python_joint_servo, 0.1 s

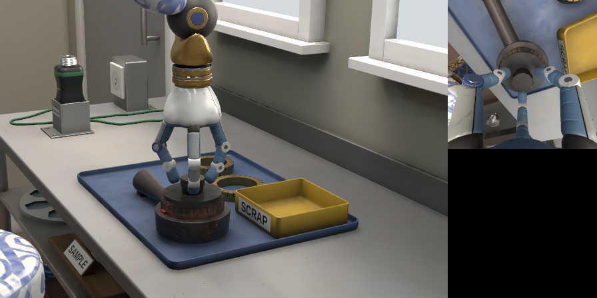R joints -39 24 -47 111 21 54 39, 472 7 94, 0 0 -100, 54 -84 0, 47, tips 0 -31 146, 27 16 147, -27 16 146. Torso joints 469. Camera -73 -945 481, 51 81 -30, 85 -53 1
arm.servo_j([-0.685, 0.415, -0.816, 1.937, 0.374, 0.945, 0.685])
arm.gripper.move(0.047)
arm.move_thumb(0.000, -0.031, 0.146)
arm.move_index(0.027, 0.016, 0.147)
arm.move_middle(-0.027, 0.016, 0.146)
torso.move(0.469)

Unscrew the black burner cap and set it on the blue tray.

arm.servo_j([-0.715, 0.426, -0.856, 1.937, 0.397, 0.952, 0.862])
arm.gripper.move(0.038)
arm.move_thumb(0.000, -0.026, 0.146)
arm.move_index(0.023, 0.013, 0.147)
arm.move_middle(-0.023, 0.014, 0.146)
